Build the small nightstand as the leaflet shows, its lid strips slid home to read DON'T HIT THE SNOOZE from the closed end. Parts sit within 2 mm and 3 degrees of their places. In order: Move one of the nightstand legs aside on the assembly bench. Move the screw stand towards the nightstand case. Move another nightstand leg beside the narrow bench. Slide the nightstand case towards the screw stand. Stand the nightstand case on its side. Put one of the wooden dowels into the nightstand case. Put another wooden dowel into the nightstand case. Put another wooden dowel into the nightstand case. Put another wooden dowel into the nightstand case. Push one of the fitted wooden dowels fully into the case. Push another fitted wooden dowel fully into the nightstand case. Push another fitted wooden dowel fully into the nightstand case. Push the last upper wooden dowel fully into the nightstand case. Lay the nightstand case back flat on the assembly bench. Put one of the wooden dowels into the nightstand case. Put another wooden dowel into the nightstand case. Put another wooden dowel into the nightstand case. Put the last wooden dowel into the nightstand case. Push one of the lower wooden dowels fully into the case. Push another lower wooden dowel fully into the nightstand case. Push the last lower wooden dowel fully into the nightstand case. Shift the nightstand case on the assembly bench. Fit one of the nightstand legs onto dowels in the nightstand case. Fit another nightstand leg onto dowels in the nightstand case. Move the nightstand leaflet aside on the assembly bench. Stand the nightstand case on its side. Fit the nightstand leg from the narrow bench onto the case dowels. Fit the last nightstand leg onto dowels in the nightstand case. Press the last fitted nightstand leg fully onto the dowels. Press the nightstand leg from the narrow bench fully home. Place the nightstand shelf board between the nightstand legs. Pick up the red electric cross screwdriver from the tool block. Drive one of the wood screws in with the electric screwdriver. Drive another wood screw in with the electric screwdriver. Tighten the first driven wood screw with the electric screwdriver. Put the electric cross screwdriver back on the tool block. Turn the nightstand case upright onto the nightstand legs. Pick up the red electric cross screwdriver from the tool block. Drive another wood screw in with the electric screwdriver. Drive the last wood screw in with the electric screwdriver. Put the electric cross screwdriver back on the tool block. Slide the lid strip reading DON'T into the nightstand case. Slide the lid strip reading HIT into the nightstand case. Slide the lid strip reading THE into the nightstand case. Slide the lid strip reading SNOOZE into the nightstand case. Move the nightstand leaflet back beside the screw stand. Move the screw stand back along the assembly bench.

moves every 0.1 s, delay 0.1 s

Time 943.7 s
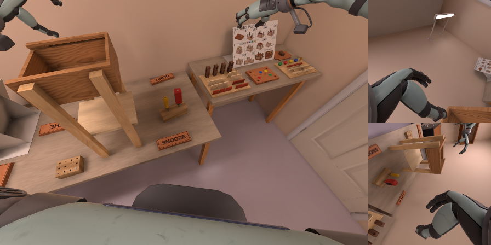C556 R553555386508571570401500512041t513512604i518566605m503566605e609525286 L413541361526571566474571434063t513499604i518422605m503423605e376576271 E506556

B510449442
B508456450
B507465460
B505475470
B503485482
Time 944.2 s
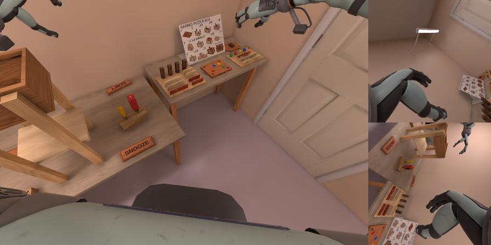C556 R552555386508571570401499512041t513512604i518566605m503566605e604524288 L413540360526571566474571434063t513499604i518422605m503423605e371576269 E506556

hold
hold
hold
hold
hold
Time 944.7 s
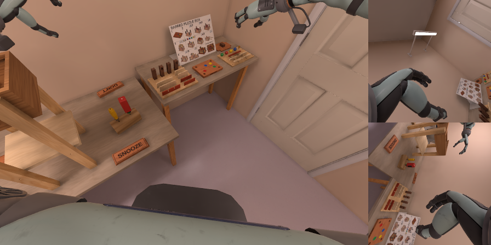C556 R553554386509571570401500512041t513512604i518566605m503566605e605525289 L413541361526571566474571434063t513499604i518422605m503423605e373576269 E506556

hold
hold
hold
hold
hold
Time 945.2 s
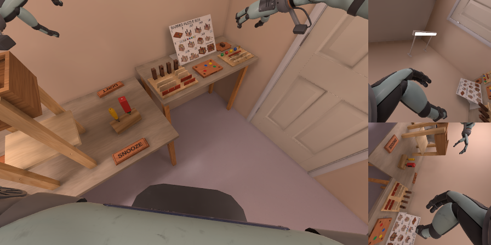C556 R553555386508571570401500512041t513512604i518566605m503566605e604525289 L413540361526571566474571434063t513499604i518422605m503423605e372576269 E506556

R499500499 L499500499
R501503499e501512502 L501503499e497499497
R502507498e502522503 L502507498e494500494
R502513498e502527503 L502511498e495504495
R502516499e501529504 L502514499e495508496
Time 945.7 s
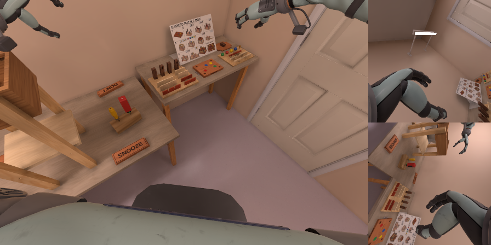C556 R553555386509571570401500512041t513512604i518566605m503566605e605528290 L413541361526571566474571434063t513499604i518422605m503423605e372574267 E506556

R501519499e501531504 L501518499e496512496
R500523499e501534504 L500523499e497516496
R500522499e501532503 L500523499e497516496
R500522499e501530503 L501521499e497516497
R501519498e501528503 L501518498e498516499
